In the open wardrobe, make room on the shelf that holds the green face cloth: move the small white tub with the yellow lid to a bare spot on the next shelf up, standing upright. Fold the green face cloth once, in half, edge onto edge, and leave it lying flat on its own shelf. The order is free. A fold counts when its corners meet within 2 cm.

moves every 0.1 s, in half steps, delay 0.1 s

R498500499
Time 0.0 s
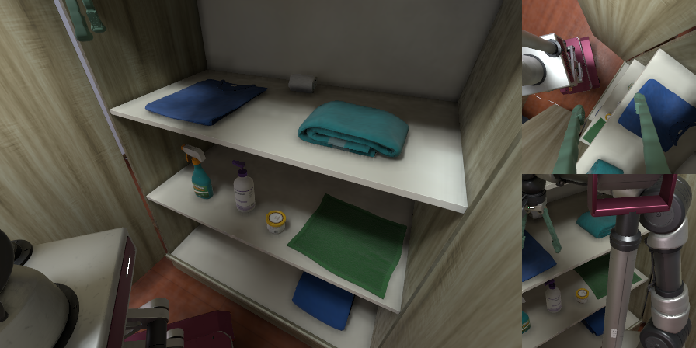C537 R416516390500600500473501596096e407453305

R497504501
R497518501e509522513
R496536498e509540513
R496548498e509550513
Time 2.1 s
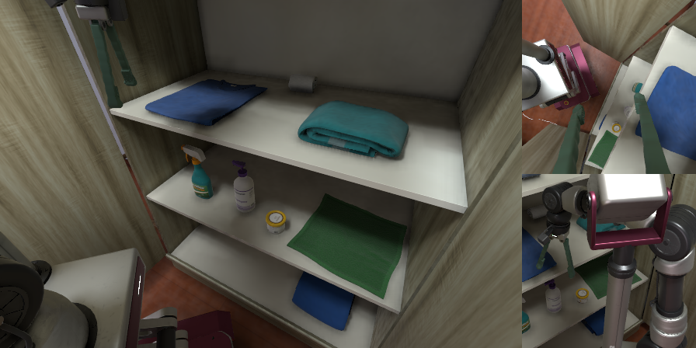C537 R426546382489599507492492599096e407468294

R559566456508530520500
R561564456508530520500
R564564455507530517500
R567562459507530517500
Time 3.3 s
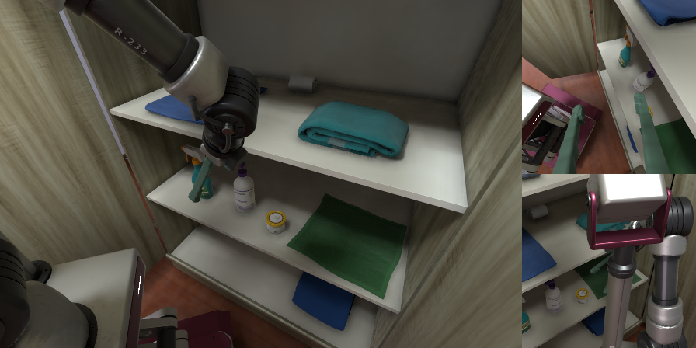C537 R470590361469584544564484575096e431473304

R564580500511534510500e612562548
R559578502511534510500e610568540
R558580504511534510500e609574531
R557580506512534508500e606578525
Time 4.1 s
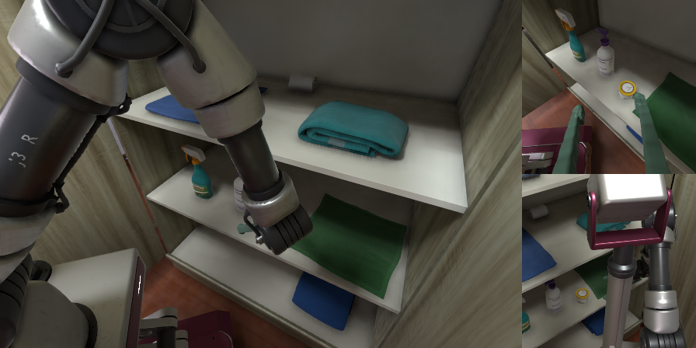C537 R496626365485571569594489531096e469498315

R519572558507536508500
R513568564507536508500
R512562562508534506500
R512552553506532505500
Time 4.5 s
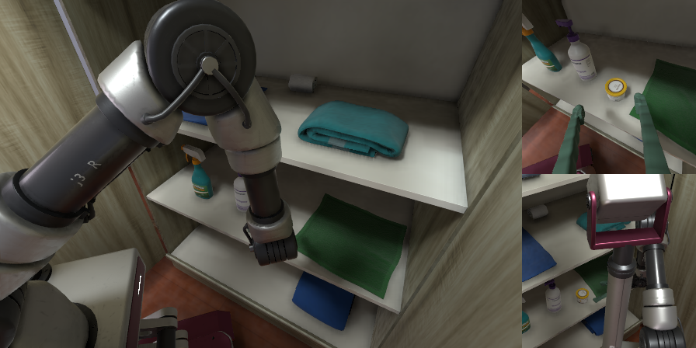C537 R502642376499567575600495505096e480512321

R509538540505526504500
R504524529503518504500
R502516519502512501500
R499506511
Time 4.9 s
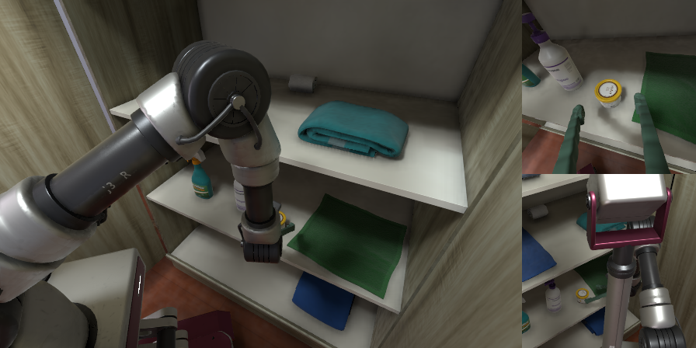C537 R505652384511564576599500486096e483522328

R498500504500502500500
hold
hold
hold
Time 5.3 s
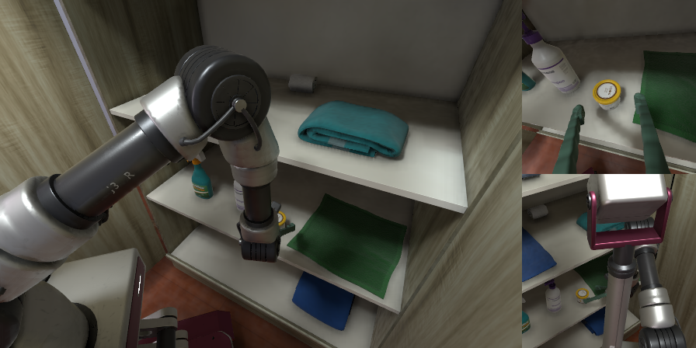C537 R505653385513564575599500483096e482523330

hold
R496496500
hold
R496496500
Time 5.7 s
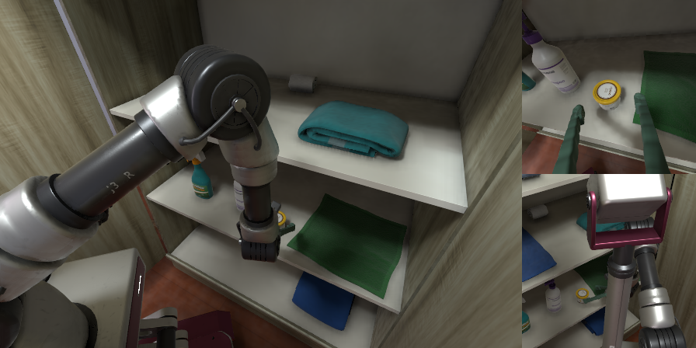C537 R505653385513564575599500483096e482523330

R496498500
hold
hold
R497504505
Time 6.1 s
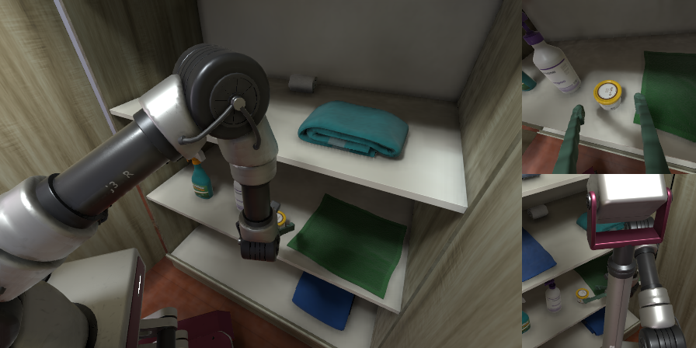C537 R505653385513564575599500483096e482523330

R498510513
R499518524e508538520
R502524532
R502530537
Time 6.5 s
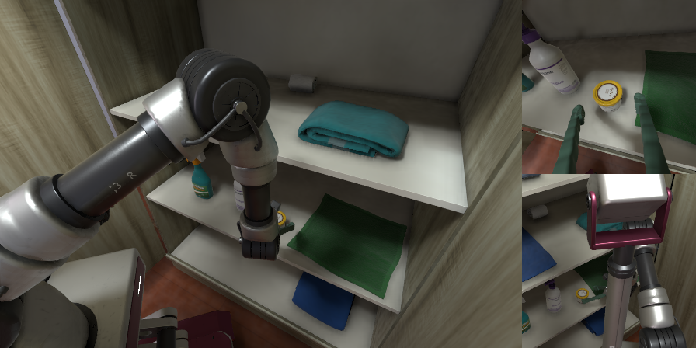C537 R505655388513564575599500483096e482525332

R503530539
R501530538
R501528534
R500520527
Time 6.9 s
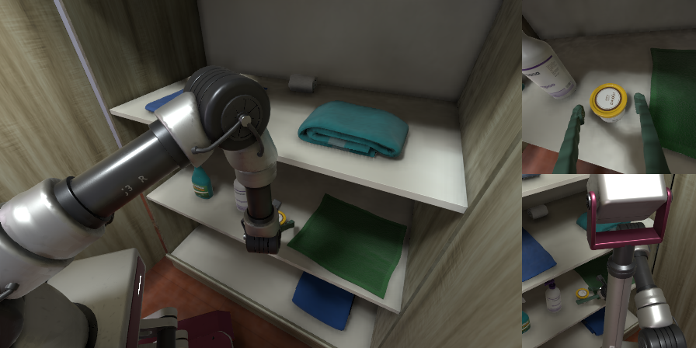C537 R506662397513564575599500484096e482533337

R498512517
R498504508
hold
hold
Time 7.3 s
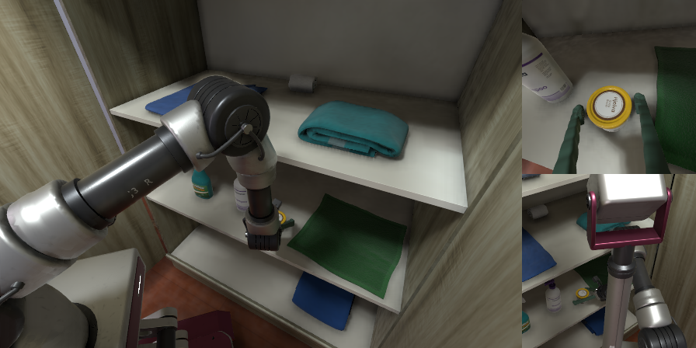C537 R507665401513564575599500483096e482536340

R496498498500500500474
R498498499
hold
hold
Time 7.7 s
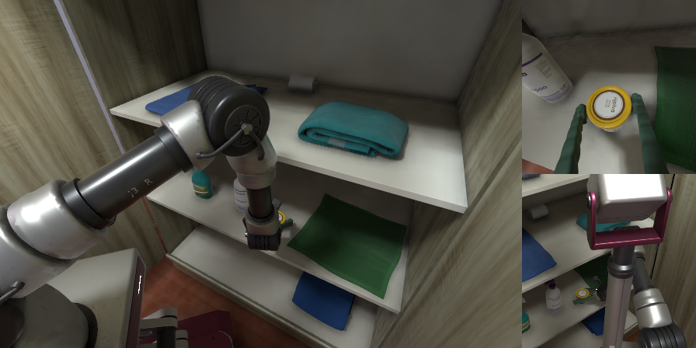C537 R507665401513564575599500483079e482536340

hold
hold
R496498498
R496490494
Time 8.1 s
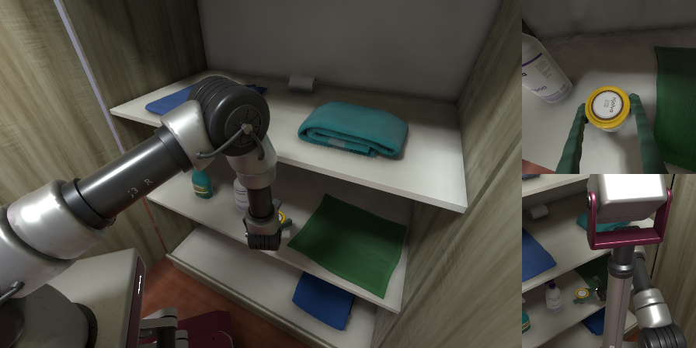C537 R507665401513564575599500483078e482536340

R496478489
R494464481
R493456477
R494470481
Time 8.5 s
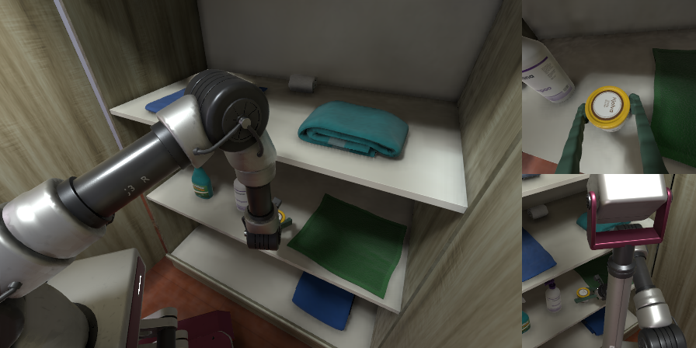C537 R506661399513564575599500483078e481532338

hold
hold
hold
R494490490502498501500
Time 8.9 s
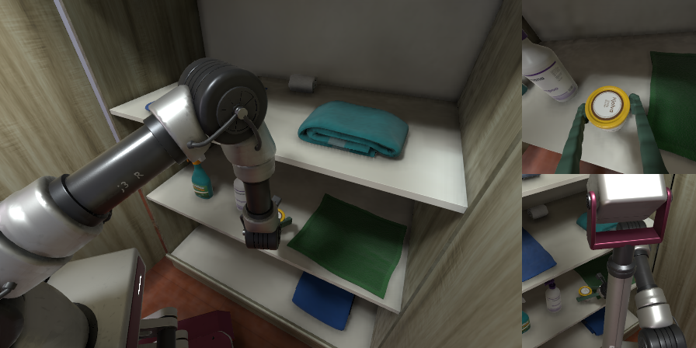C537 R506658396513565575599500483078e481529336

R486482478502496501500
R479470461500492500500
R471460446500488500500
R464450432500486500500
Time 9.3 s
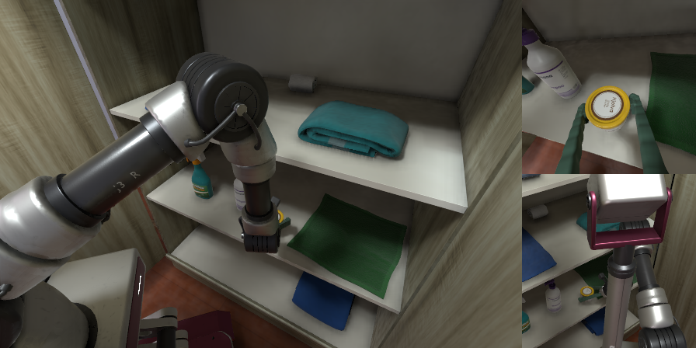C537 R504655392510564576599500486078e481525333

R459444420500486500500
R456442416500484500500
R457440419502484501500
R463436426502486501500
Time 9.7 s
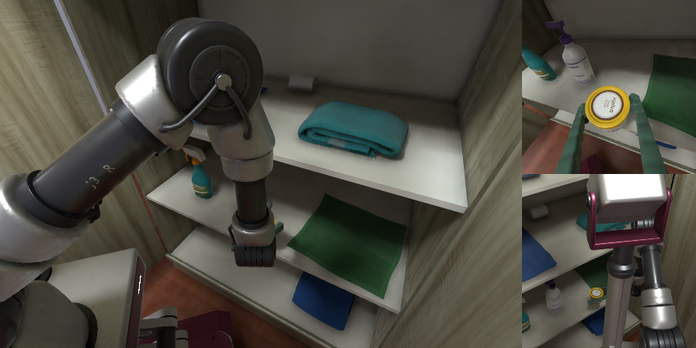C537 R496643375503564577600499496078e480514322

R467428435500486500500
R474418454499490502500
R482408469499494502500e449438468
R489396481e435436473
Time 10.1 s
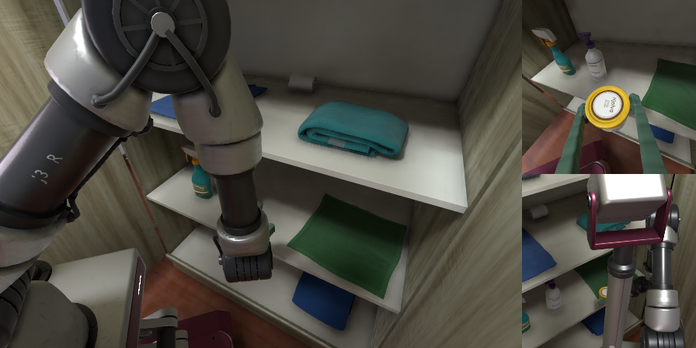C537 R489628362497564577600500505078e473499310

R495392493
R497390496
R496388498
R495388496
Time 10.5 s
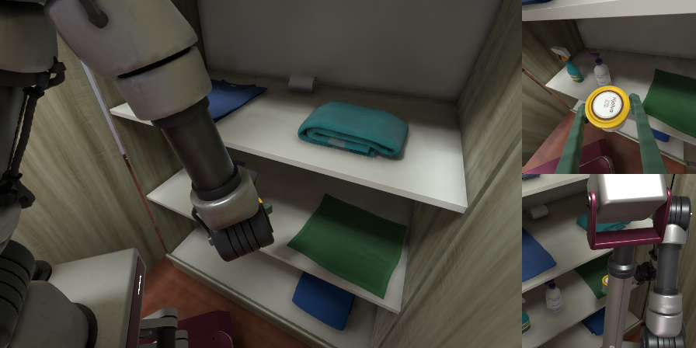C537 R488606359495565576600500506078e454482303

R495390496
R497390496
R497392501
R497400512503500499500
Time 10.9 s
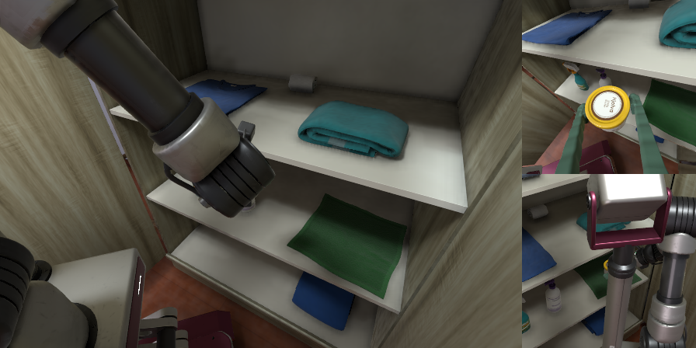C537 R488582358495565576600500506078e432472294

R498410526502502501500
R501424547502504501500
R504440569502506501500
R507462586503508499500
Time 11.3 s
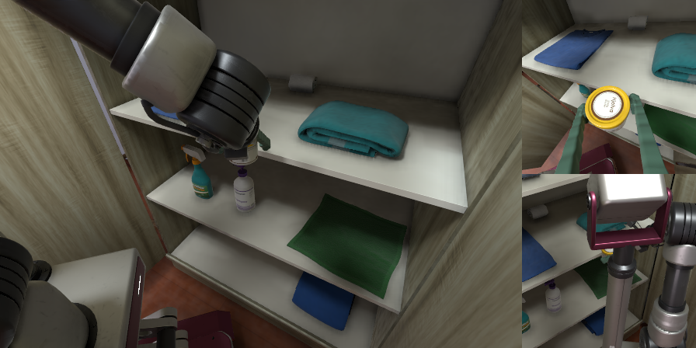C537 R488563364496565576600500505078e420469290

R510478594503510499500
R511496596502510501500
R513510593502510501500
R513522582503510499500
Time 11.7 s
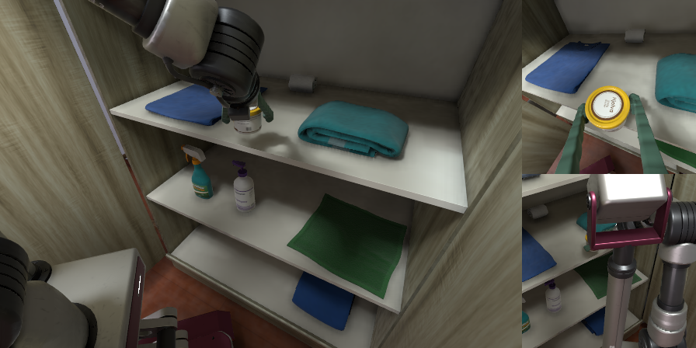C537 R491558383501564577600500499078e422470294

R512528571501508498500
R510530552501506498500
R509528536
R506520519
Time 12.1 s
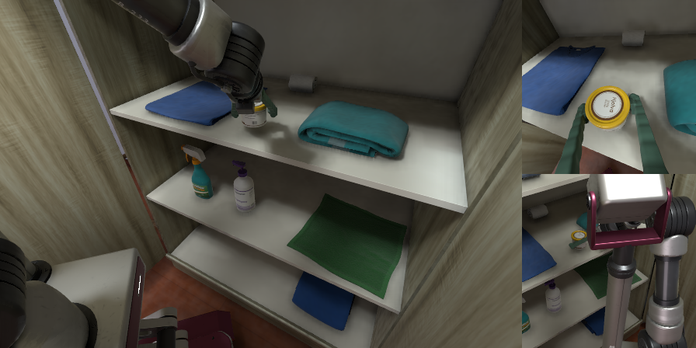C537 R494564399505564577600500494078e429473303

R503514508500502500500
R499506502
hold
hold
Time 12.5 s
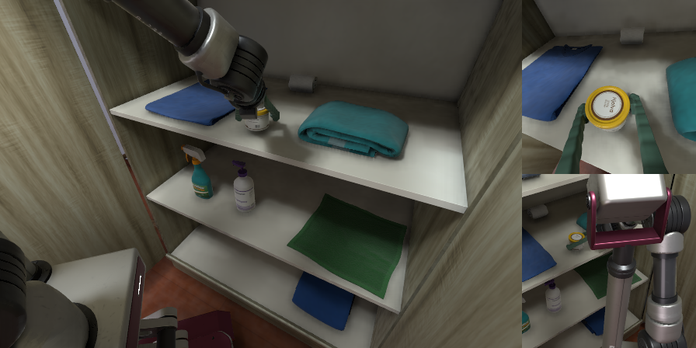C537 R495567402506564577600500492078e432474305

R498502499
R498506499
R498508499
R496508498
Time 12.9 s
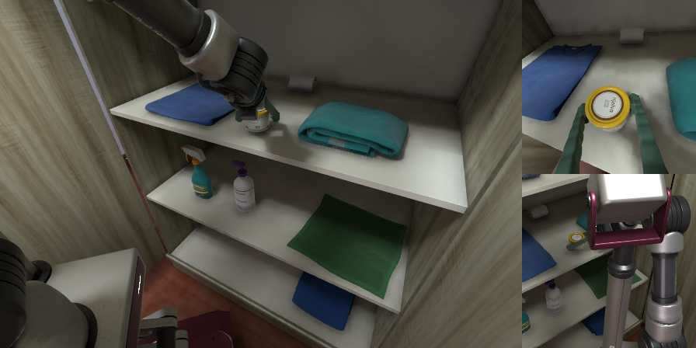C537 R495568402506564577600500492078e432474306

R496510498
R497510501
R497510501
R496510498
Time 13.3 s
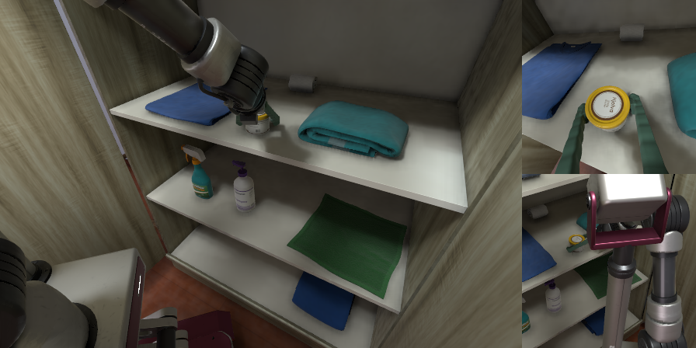C537 R495570402506564577600500492078e434475306

R496498498
R496498498
hold
hold
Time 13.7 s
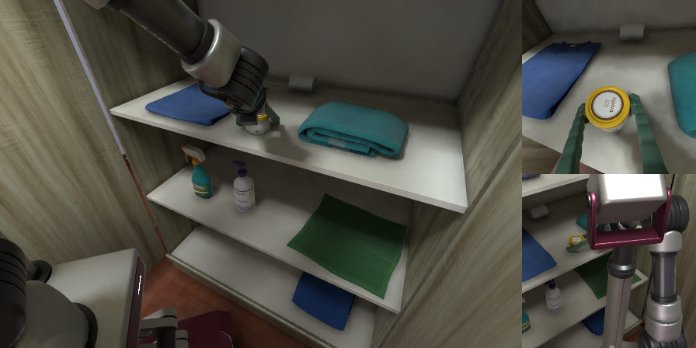C537 R495571402506564577600500492078e434475306

hold
hold
R496498498500500500518
hold
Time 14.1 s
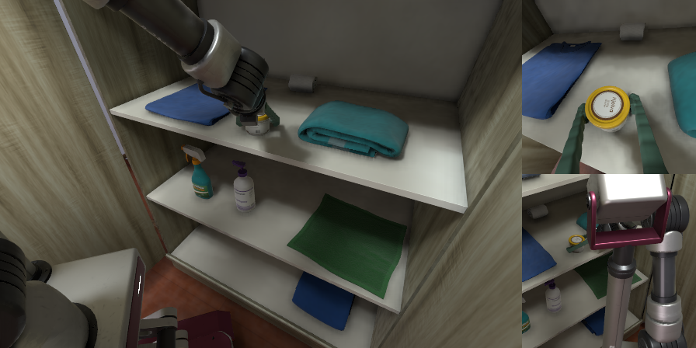C537 R495571402506564577600500492078e434475306

R498496499
R496496498
R497496488
R495492473
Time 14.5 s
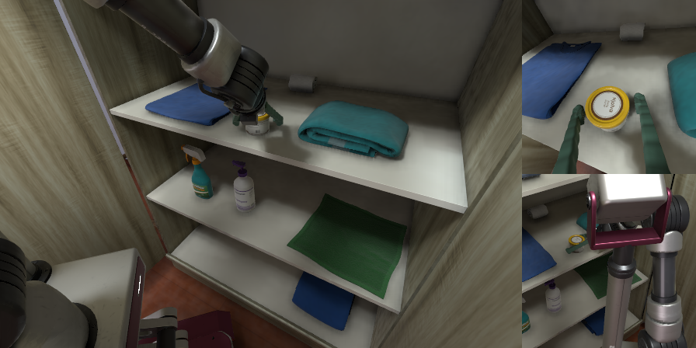C537 R495570402506564577600500492096e433475306

R493486450
R492478429
R492474416
R491476418
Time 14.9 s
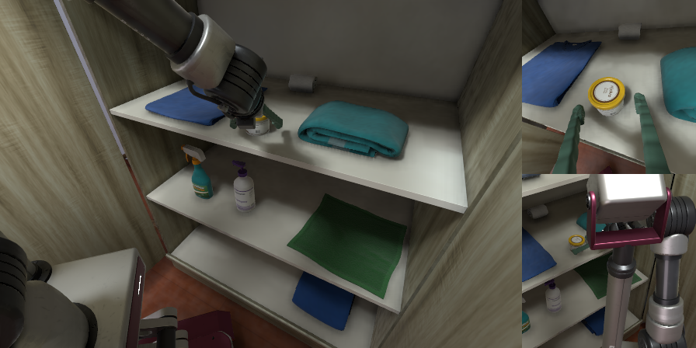C537 R494568392506564577600500492096e429472301

R493484450
R497492483
R497500501
hold
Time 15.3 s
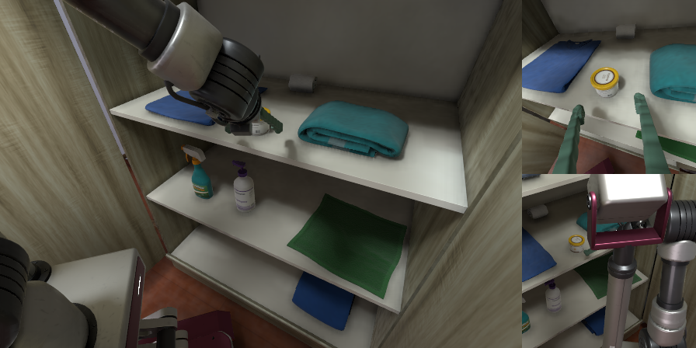C537 R493564381506564577600500492096e424470295

R496498498
R499498488496502500500
R500496473490504502500
R501496447481506506500
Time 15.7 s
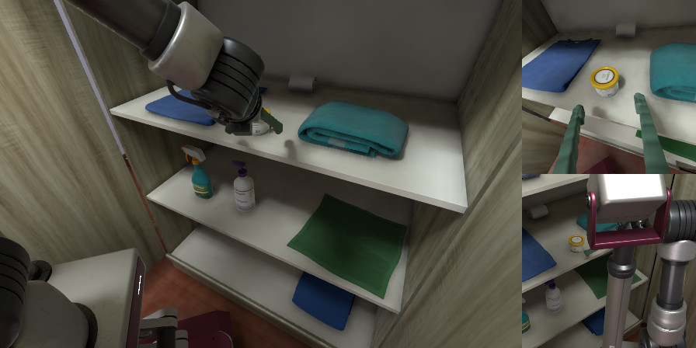C537 R493565380506565576600500492096e423470295

R505500425473510509500
R515510414467516508500
R524524414466518506500
R536546422469520500500
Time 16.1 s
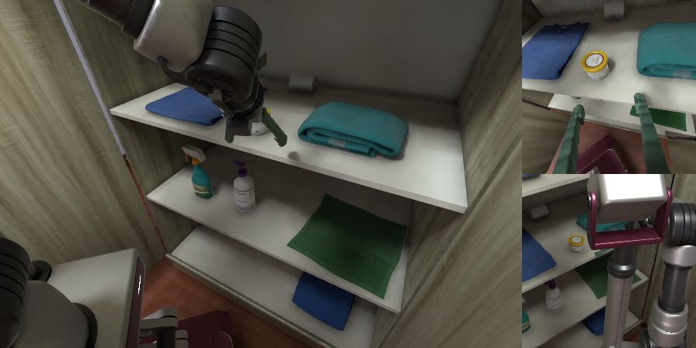C537 R495565365508578563599503484096e419469291

R545562431470522497500
R549572440474522494500
R551578445478522491500
R548582448479520488500
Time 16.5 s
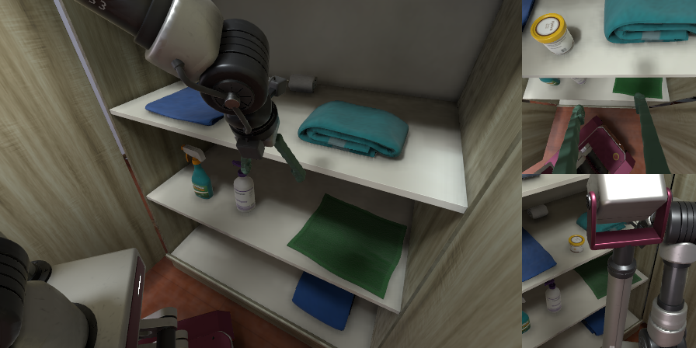C537 R505578350517589543595497469096e423470293

R547582449483520485500
R549582450485520486500
R550580451486520487500
R553580455487520485500
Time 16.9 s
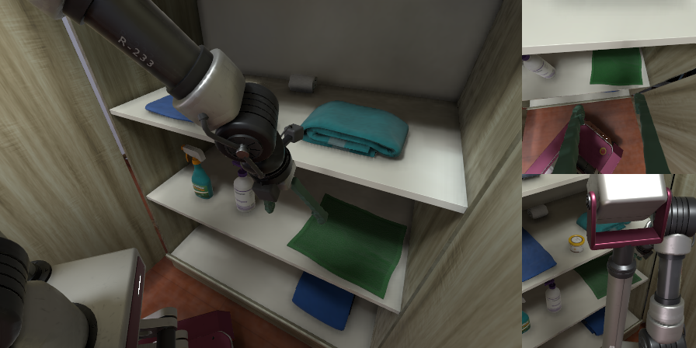C537 R516596339530591528589485456096e434473300

R558578455489518486500
R560578458492518489500
R564576460495518491493
R566574465500514491500
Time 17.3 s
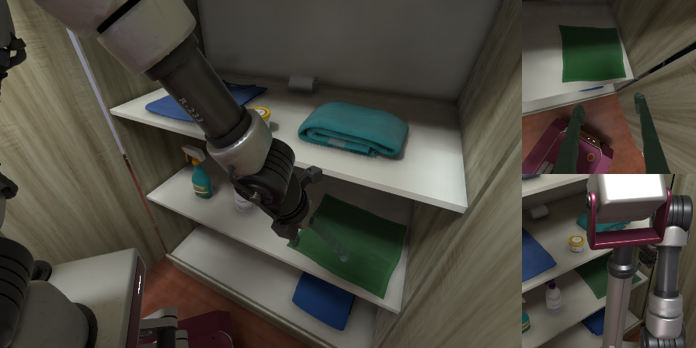C537 R529613330541590516580473446096e451481303

R569572469504512491480
R571574477512508490500
R571574488518502491480
R571572492527498491500
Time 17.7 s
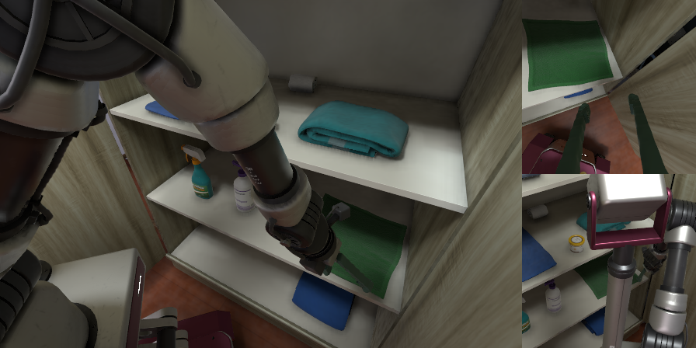C537 R544630324547587514573470439075e473495292

R567568499533496487479
R561562503536496486500
R554558508537494487487
R548554516537494487500
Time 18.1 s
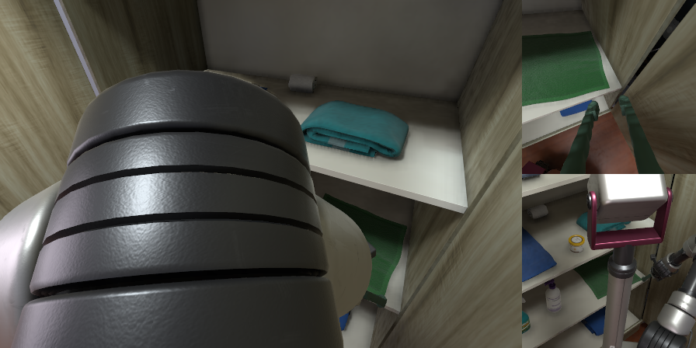C537 R559645323553579532572478434040e490521261

R547554523539494488496
R544554542538492490500
R540554555536492491500
R528544552529492492500
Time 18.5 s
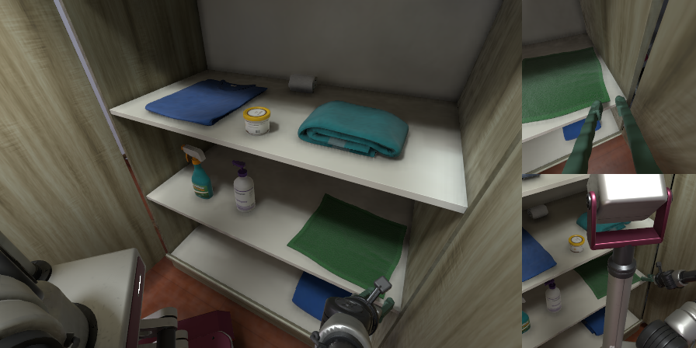C537 R570657329556563553573491433026e494557238

R517530539521494494500
R507516526513496495500
R503510517508498497500
R501502507505498498500
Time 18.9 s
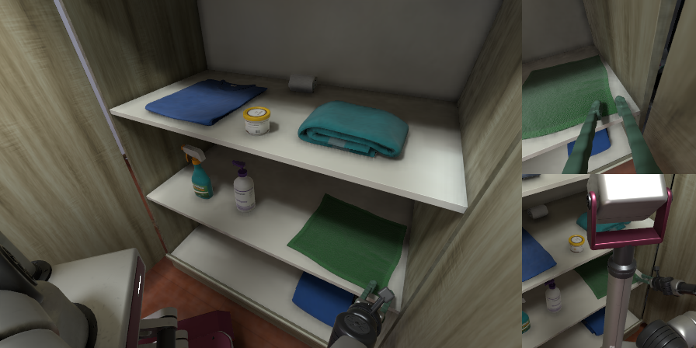C537 R575664338556552564576499435026e492583235

hold
hold
hold
hold
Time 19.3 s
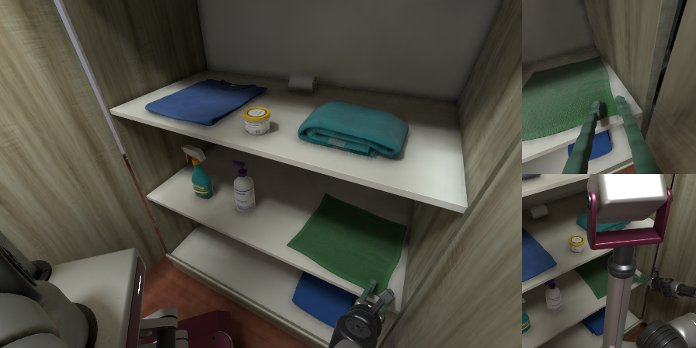C537 R576665338556550566576500435026e491586234

hold
R499496502
hold
hold
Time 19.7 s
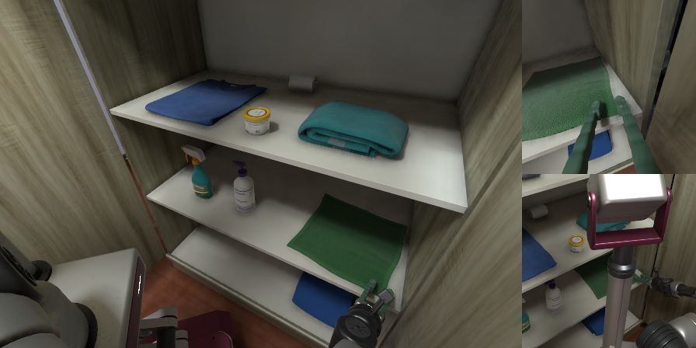C537 R576665339556550566576500435026e491586235

hold
R499500502
R500502504
R504504506
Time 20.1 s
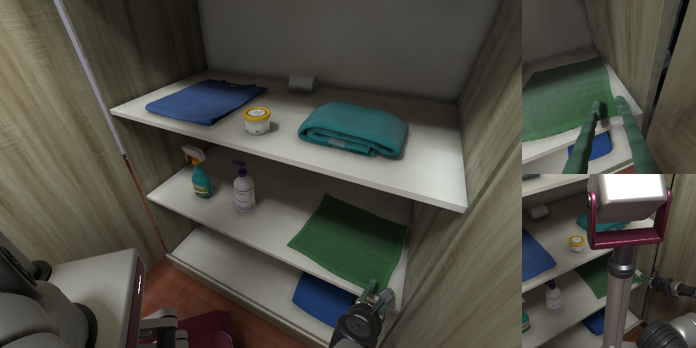C537 R576665339556550566576500435026e491586235

R504506506
R500508504
R498498499
hold
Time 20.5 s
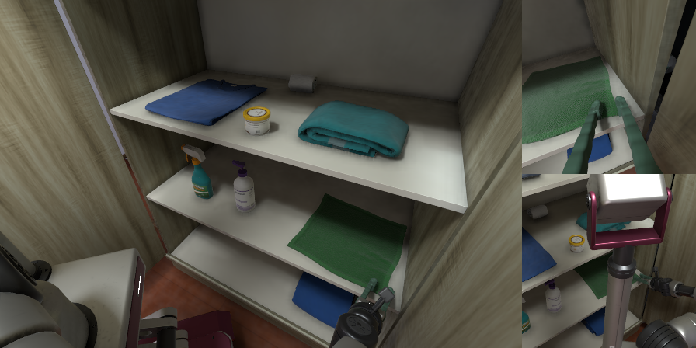C537 R577666340556549566576500435026e492587236

R497498501
hold
hold
hold
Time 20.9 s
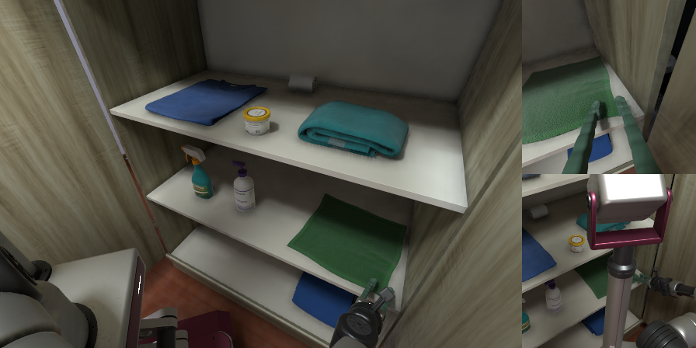C537 R577666340556550566576500435026e492587236

R497498501500500500491
R499500502
R499502502500500500490
R500500500500500500492
